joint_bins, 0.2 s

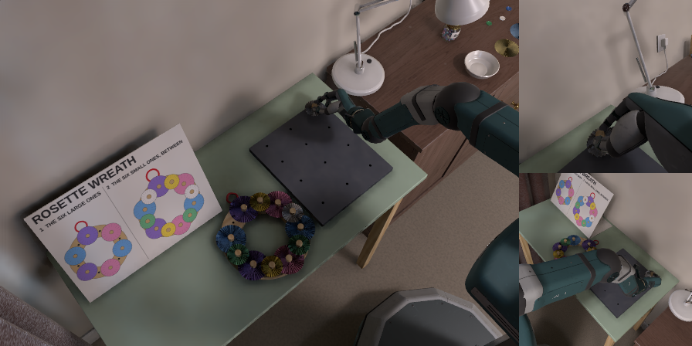R joints 4 98 58 -39 67, 779 -19 860, 65 51 -57, 62 -79 0, 3, tips 15 33 124, 16 59 125, 6 44 68. Torso joints 872. Base. Camera 117 671 2132, 40 -28 -87, -59 -81 -1

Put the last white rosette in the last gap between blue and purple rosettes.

126 115 146 123 128 0 128 128 128 128 128 128 128 128 128 128 128 128 128
